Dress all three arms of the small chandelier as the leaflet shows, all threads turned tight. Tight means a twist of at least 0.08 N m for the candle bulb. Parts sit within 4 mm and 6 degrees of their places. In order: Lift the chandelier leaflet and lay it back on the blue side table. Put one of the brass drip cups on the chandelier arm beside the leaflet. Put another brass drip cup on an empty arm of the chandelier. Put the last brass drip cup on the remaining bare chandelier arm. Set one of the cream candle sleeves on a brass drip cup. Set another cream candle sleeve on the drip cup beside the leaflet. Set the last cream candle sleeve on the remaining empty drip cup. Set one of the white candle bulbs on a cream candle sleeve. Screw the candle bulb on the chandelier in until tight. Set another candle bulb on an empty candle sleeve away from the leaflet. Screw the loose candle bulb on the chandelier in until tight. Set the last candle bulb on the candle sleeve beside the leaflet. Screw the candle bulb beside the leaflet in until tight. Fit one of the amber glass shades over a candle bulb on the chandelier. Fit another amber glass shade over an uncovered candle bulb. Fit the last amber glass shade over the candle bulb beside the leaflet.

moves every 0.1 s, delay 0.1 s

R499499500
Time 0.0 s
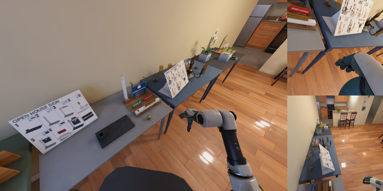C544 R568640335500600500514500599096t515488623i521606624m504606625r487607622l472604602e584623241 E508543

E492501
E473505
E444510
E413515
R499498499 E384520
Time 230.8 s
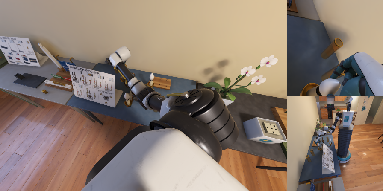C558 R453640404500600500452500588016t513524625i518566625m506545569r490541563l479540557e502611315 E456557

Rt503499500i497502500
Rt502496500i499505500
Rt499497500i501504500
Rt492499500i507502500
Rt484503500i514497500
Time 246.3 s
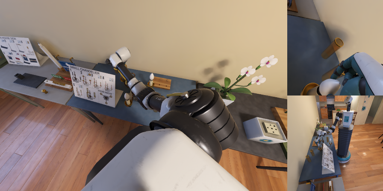C558 R453641404500600500452500588016t513524625i518566625m506545569r490541563l479540557e502611315 E456557

Rt503499499i498502500
Rt501496499i499505500
Rt500496500i500505500
Rt494498500i506502500
R500498499t486502500i514498500
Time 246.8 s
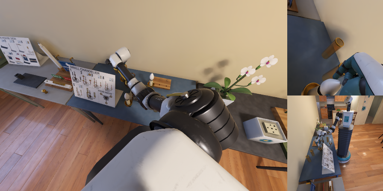C558 R453641404500600500452500588022t516521624i515571625m506545569r490541563l479540557e502611315 E456557

Rt482508500i517493500
Rt487510500i512491500
Rt496510500i504491499
Rt505511500i496489498
Rt509512499i492488497
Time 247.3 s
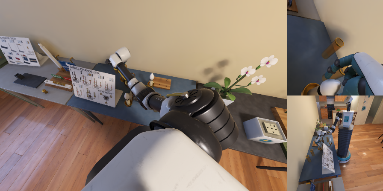C558 R453641404500600500452500588007t498531624i533560625m506545569r490541563l479540557e502611315 E456557

Rt511508500
Ri494491497
Rt512507499i494491496
Rt513508498i493492496
Rt513509497i491492496
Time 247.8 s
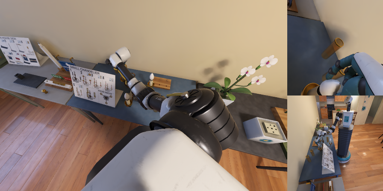C558 R453641404500600500452500588009t502529625i529562625m506545569r490541563l479540557e502611315 E456557

Rt513510497i491491496
Rt513512497i492490496
Rt512513496i494488496
Rt510514496
Rt504500499i498501500
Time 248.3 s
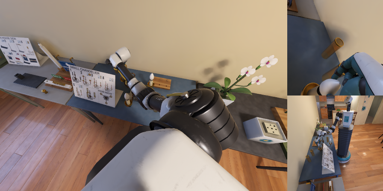C558 R453641404500600500452500588016t514524625i516566625m506545569r490541563l479540557e502611315 E456557

Rt501498499i499504500
Rt501497500i500505500
Rt496498500i503503500
R500499499t489500500i511500500
Rt483505500i516494500
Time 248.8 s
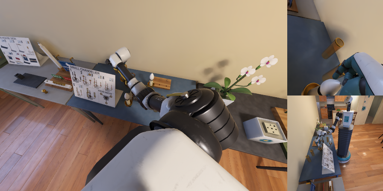C558 R452642404500600500452500588022t512521624i520571625m506545569r490541563l479540557e502611315 E456557

R501498499t484509500i515492500
Rt492509500i507491500
Rt502511500i499490499
Rt509512499i493488497
Rt510512499i492488496
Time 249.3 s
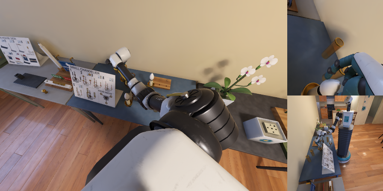C558 R453642404500600500452500588005t499532624i532560625m506545569r490541563l479540557e503611315 E456557

Rt511507500i493491497
Rt511507499
Rt513507499i493491496
Rt513508498i492491496
Rt513509497i491491495
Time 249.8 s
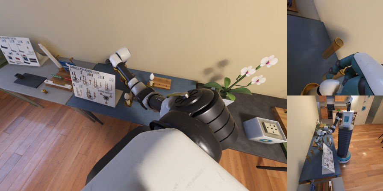C558 R453641404500600500452500588011t504528625i527563626m506545569r490541563l479540557e503611315 E456557

Rt513511497i492490496
Rt512512496i493489496
Rt511514496
hold
Rt503499500i498502500
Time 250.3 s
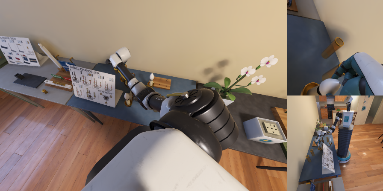C558 R453642404500600500452500588016t516524625i516566625m506545569r490541563l479540557e502611315 E456557

Rt501496500i498505500
Rt499496500i500504500
Rt492499500i507502500
Rt485503500i515497500
Rt483508500i517492500
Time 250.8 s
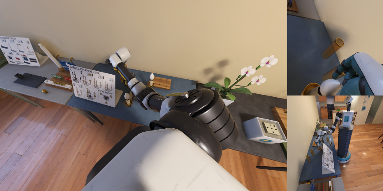C558 R453642404500600500452500588021t508521625i523570625m506545569r490541563l479540557e503611315 E456557

Rt488509500i510491500
Rt498510499i502491499
Rt507512499i495489498
Rt510513498i493488496
Rt511507500i494490497
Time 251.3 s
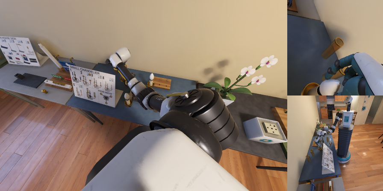C558 R453642404500600500452500588005t499532624i532560625m506545569r490541563l479540557e503611315 E456557

Ri493491497
Rt512507499
Rt513507498i492492496
R500499498t514508498i492492496
Rt514510497i492491496
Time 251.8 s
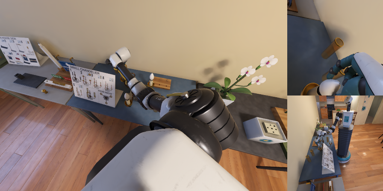C558 R453642404500600500452500588012t505527625i526564625m506545569r490541563l479540557e503611315 E456557

Rt513512497i492490496
Rt512513496i494488496
hold
Rt504500499i498501500
Rt502497500i499504500
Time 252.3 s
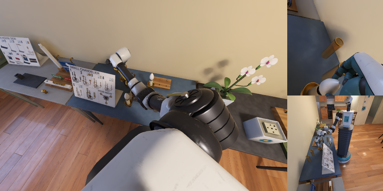C558 R453642404500600500452500588017t516524624i515567625m506545569r490541563l479540557e502611315 E456557

Rt501496500i499505500
Rt495498500i504503500
Rt488501500i512499500
Rt483506500i517494500
Rt485509500i514492500
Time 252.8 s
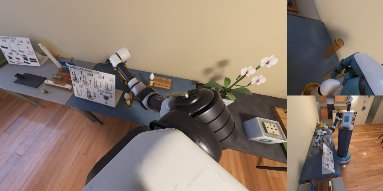C558 R453642404500600500452500588021t508522625i524570625m506545569r490541563l479540557e503611315 E456557

Rt493510499i505491499
Rt503511499i497489498
Rt510512499i493487497
Rt511507500i493490497
Rt511507500
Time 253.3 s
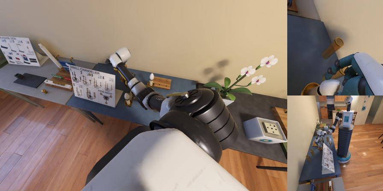C558 R453642404500600500452500588004t499533624i532559625m506545569r490541563l479540557e503611315 E456557

Rt511506500i493492497
R500499498t512507498i493492496
Rt513508498i492491496
Rt514509497i492491496
Rt513510497i492490496
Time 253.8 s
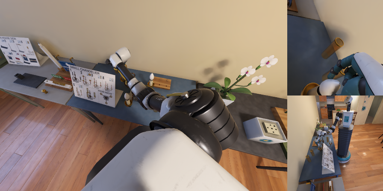C558 R453642404500600500452500588012t505528624i525564625m506545569r490541563l479540557e503611315 E456557

Rt513512496i494489496
Rt511513496i496488496
Rt505500500i497500500
Rt502498500i498503500
Rt501496500i499505500
